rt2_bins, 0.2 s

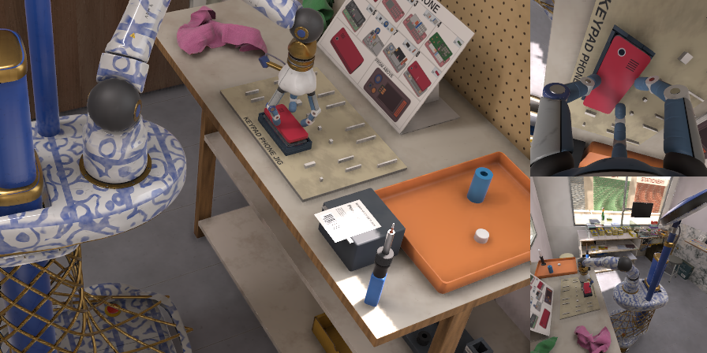R 475 -6 63, -1 0 -100, 99 13 -1, 52, tips 0 -37 147, 27 19 146, -27 19 146. Base. Camera -265 -1440 1351, 32 66 -68, 93 -35 10

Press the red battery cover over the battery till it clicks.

0 128 128 125 128 128 128 188 128 128 128 128 128 128 128 128 128 128 128 128
